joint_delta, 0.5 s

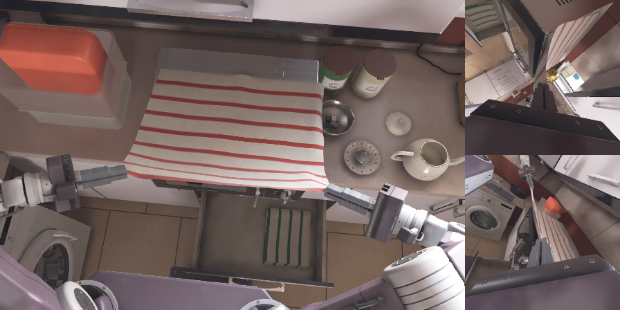R joints 59 45 97 51 95 -20, 377 -305 1295, 38 86 -32, 69 -4 72, 2. L joints 44 30 131 65 78 -32, 374 168 1296, 39 -86 -33, 69 4 72, 2. Torso joints 914. Camera 158 -109 2122, 32 4 -95, 10 -99 0

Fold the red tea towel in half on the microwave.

R500483501491511531498 L502483492484512543498
